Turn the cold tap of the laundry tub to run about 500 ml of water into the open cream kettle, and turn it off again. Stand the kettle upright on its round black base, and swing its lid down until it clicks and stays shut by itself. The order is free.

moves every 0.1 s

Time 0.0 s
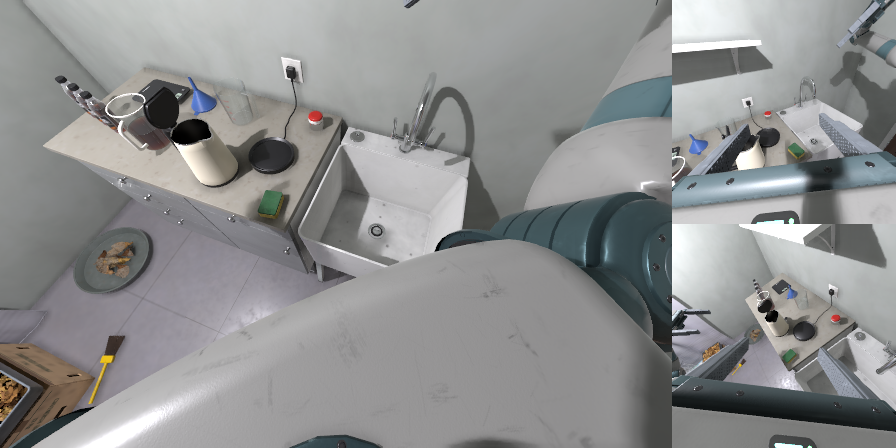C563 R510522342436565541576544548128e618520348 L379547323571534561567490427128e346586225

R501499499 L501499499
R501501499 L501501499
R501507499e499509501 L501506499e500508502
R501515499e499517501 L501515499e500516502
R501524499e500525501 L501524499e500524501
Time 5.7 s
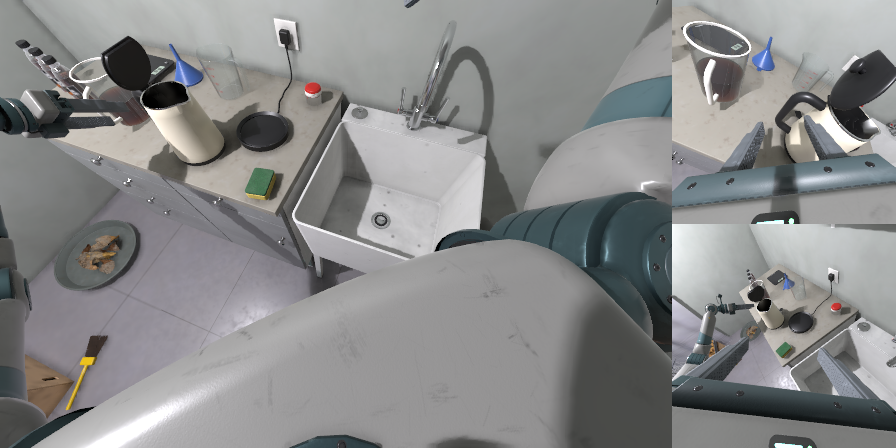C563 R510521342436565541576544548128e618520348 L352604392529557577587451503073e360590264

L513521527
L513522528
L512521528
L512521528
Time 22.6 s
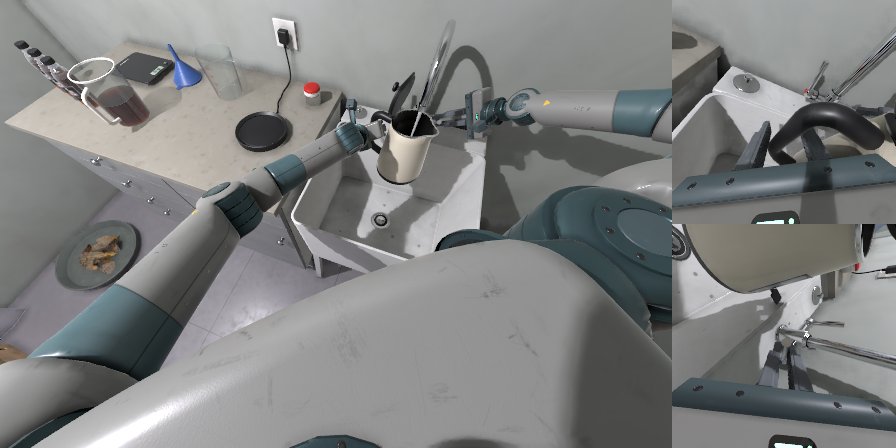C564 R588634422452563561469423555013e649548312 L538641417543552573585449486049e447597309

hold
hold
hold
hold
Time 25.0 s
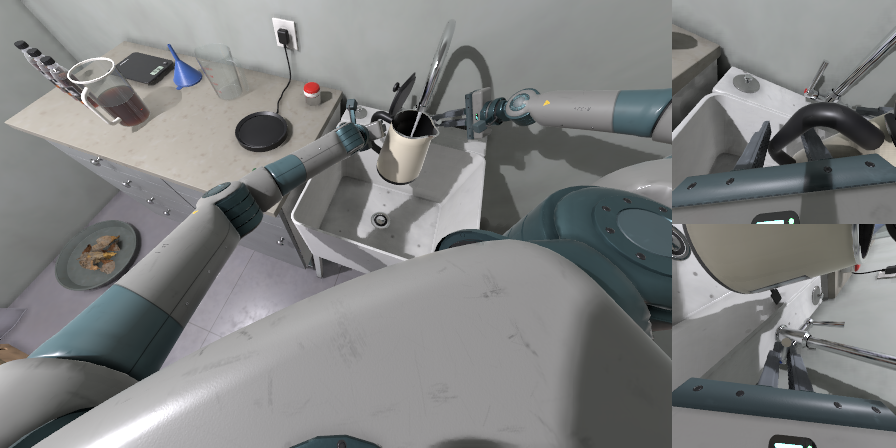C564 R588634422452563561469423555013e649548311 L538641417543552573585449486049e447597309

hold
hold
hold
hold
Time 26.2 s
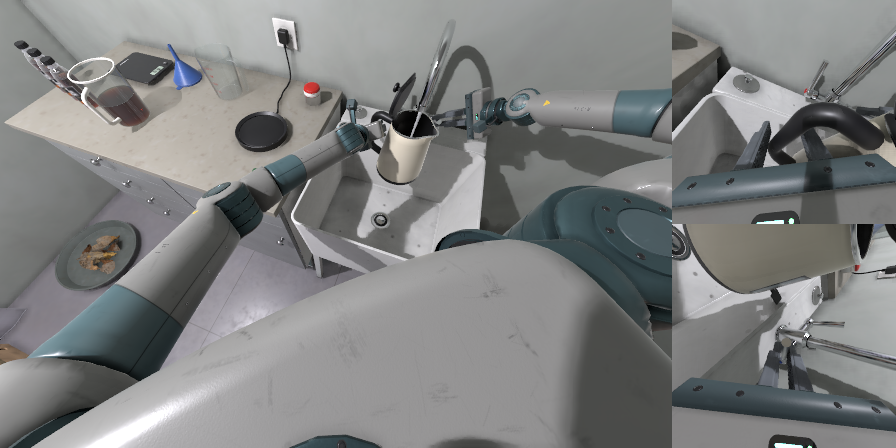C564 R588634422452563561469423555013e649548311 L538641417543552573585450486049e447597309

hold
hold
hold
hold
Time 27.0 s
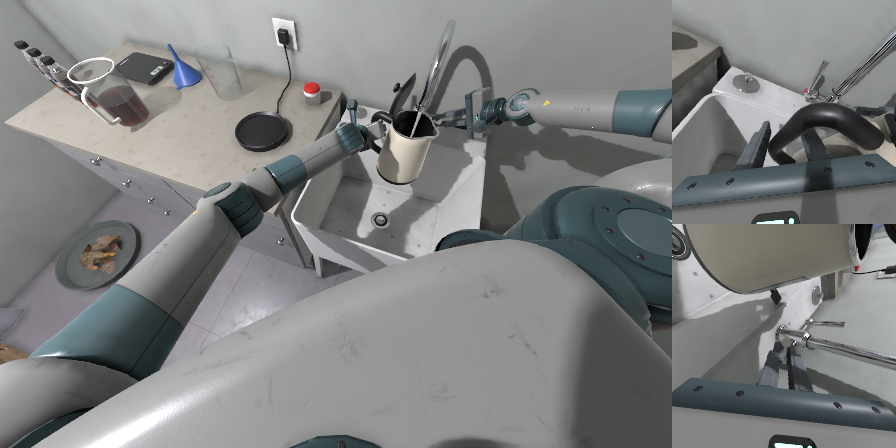C564 R588634422452563561469423555013e649548311 L538641417543552574585450486049e447597309

hold
hold
hold
hold
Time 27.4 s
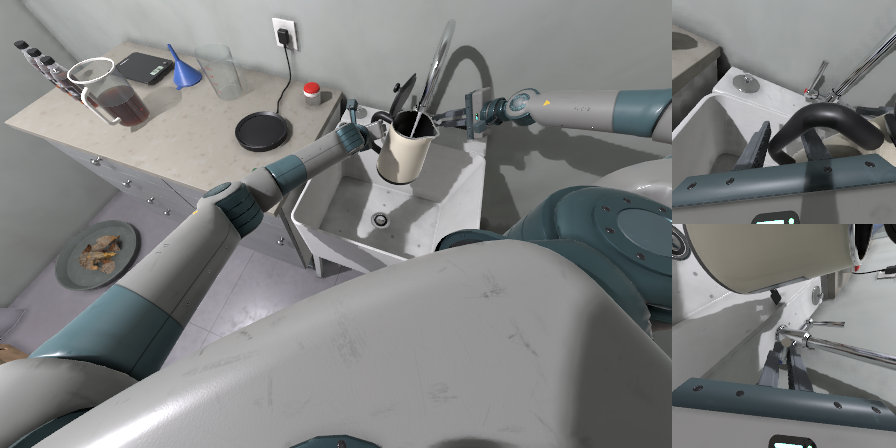C564 R588634422452563561469423555013e649548311 L538641417543552574585450486049e447597309

hold
hold
hold
hold
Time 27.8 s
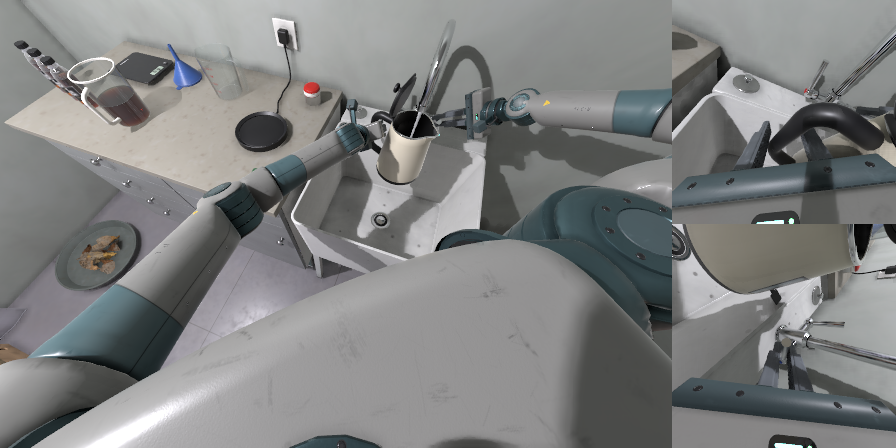C564 R588634422452563561469423555013e649548311 L538641417543552574585450486050e447597309

hold
hold
hold
hold
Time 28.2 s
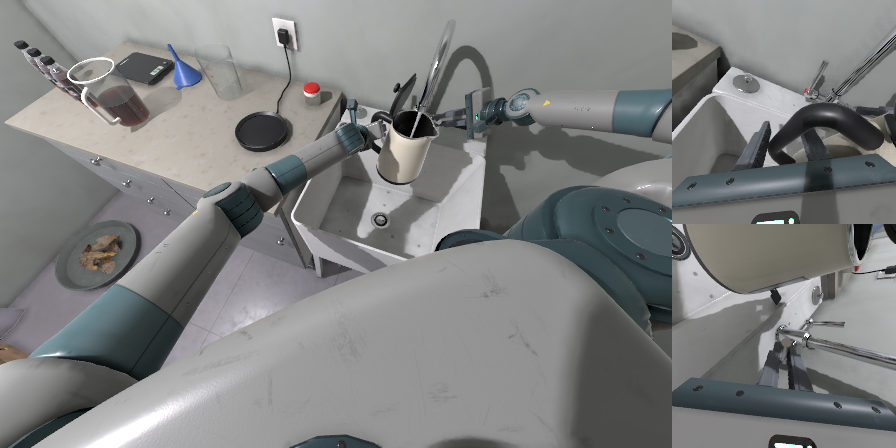C564 R588634422452563561469423555013e649548311 L538641417543552574585450486050e447597309

hold
hold
hold
hold
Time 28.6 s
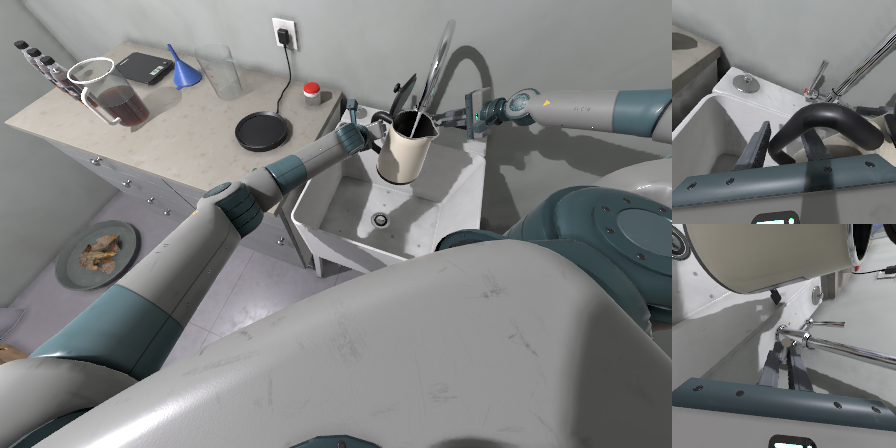C564 R588634422452563561469423555013e649548311 L538641417543552574585450486050e447597309

hold
R496499493496501501500
R496498494495503503500
R497497495492506506500
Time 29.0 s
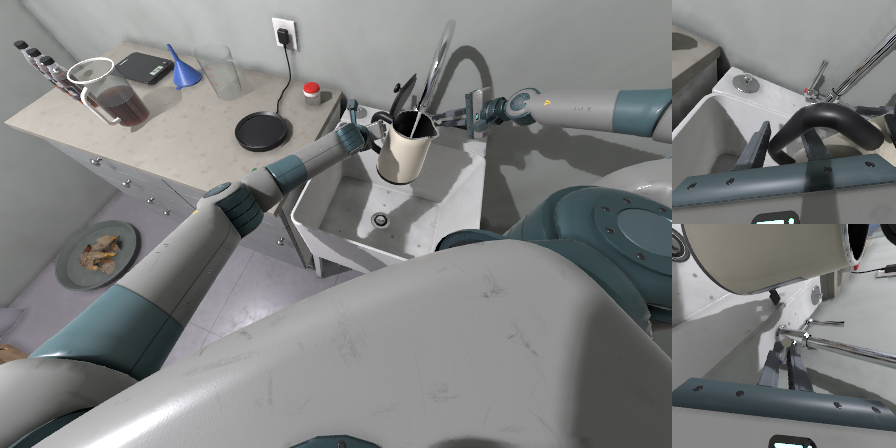C564 R588634422451563561471423556013e648548311 L538641417543552574585450486050e447597308

R497495496490509509500
R498495497489512511500
R498495498488513512500
R498495498488514512500
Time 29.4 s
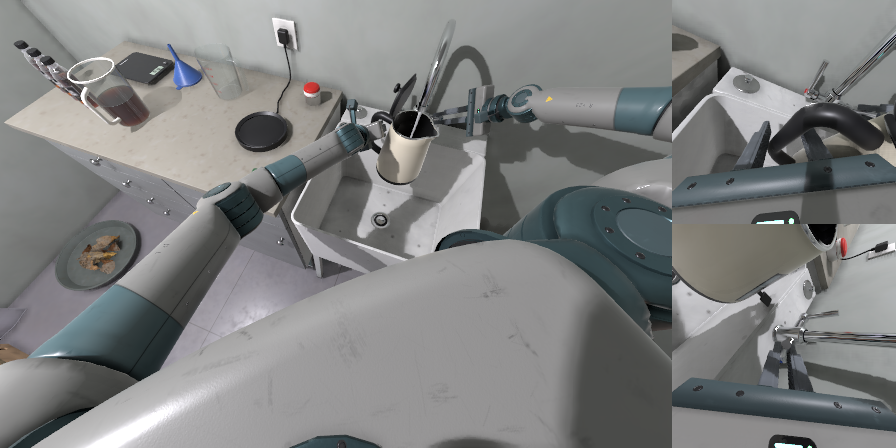C564 R588633423451563560488427567013e649548311 L538641417543552574585450486050e447597309

R499495498487514512500
R499495499487514512500
R500495499487514513500
R500495499487515513500
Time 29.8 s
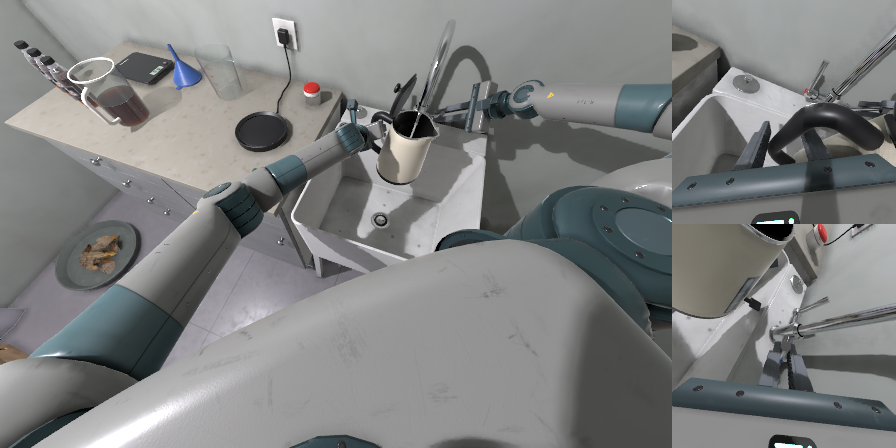C564 R589631424451563560509435576013e648548312 L538641417543552574585450486050e447597309

R500495500487515513500
R500496500487515513500
R501496500487515514500
R501496500487516514500
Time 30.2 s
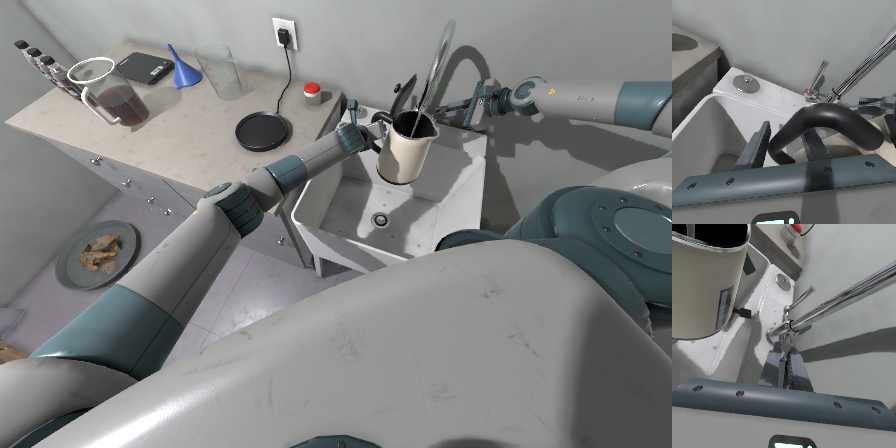C564 R589630426451563560532449580013e648548313 L538641417543552574585450486050e447597309

R501496501487516514500
R501496501487515513500
R501497501487515513500
R501497501487514513500
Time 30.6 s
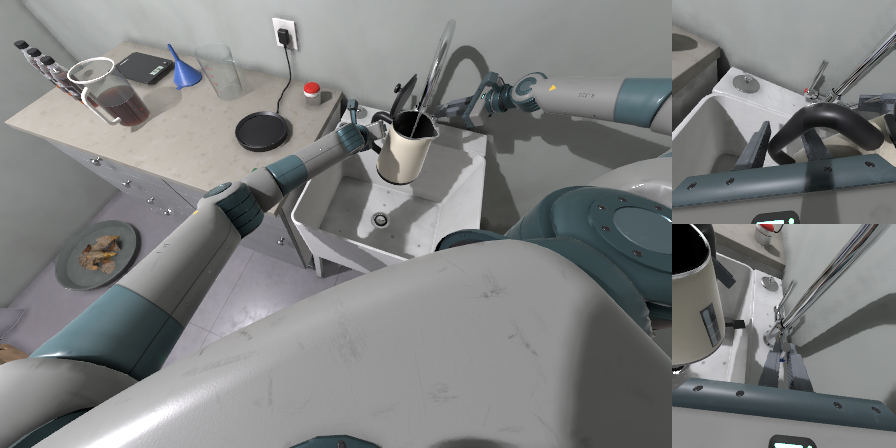C564 R590629427451564560552466578013e648548313 L538641418543552574585450486050e447597309

R501497501488515513500
R501497502489514513500
R501497502489514512500
R501498502490513512500
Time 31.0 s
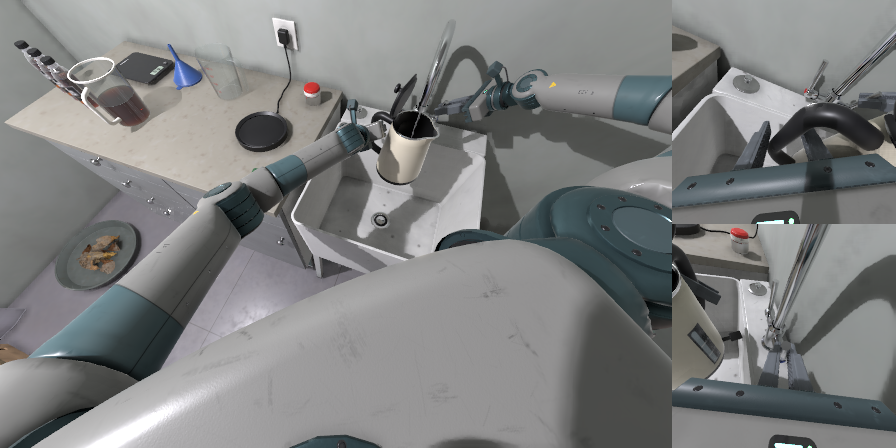C564 R591628429452564560568484572013e647548315 L538641418543552574585450485050e447597309

R501498502490512512500
R501498502491512511500
R501498502491511511500
R501498503492510510500
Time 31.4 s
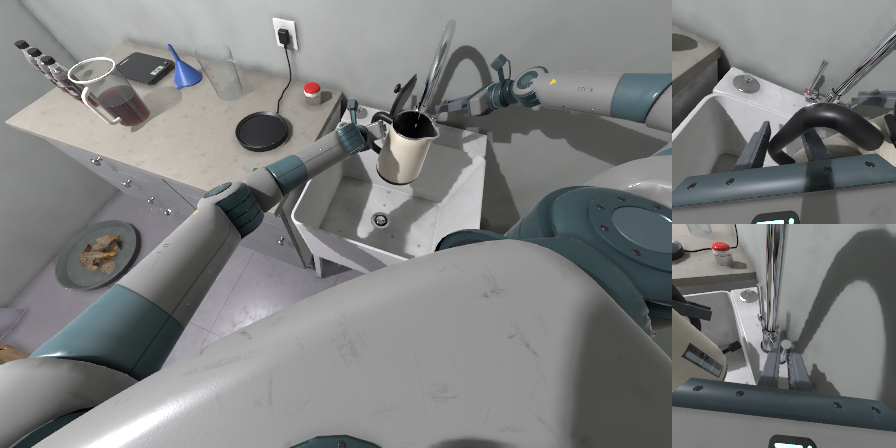C564 R592628431452564559578500563013e647548316 L538641418543552574585450486050e447597309

R501498503493508508500
R501499502496506505500
R500499501498504503500
hold
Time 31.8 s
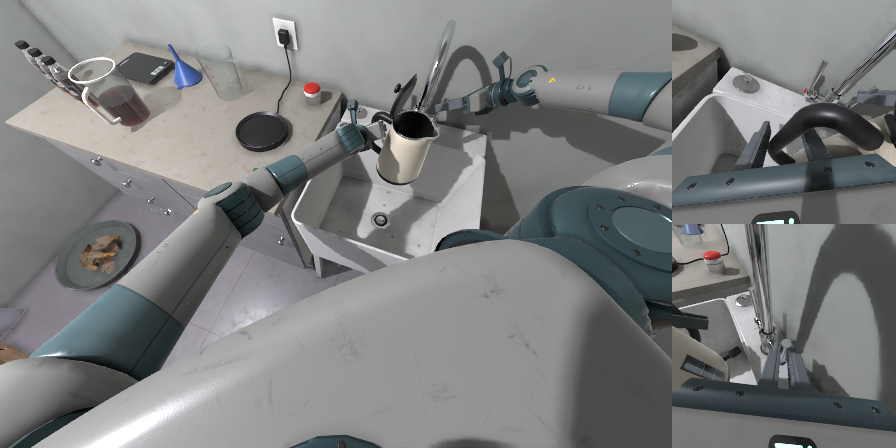C563 R592628432452564560581507558013e646548317 L538641418543552574585450485050e448597309

hold
R500499500
hold
hold
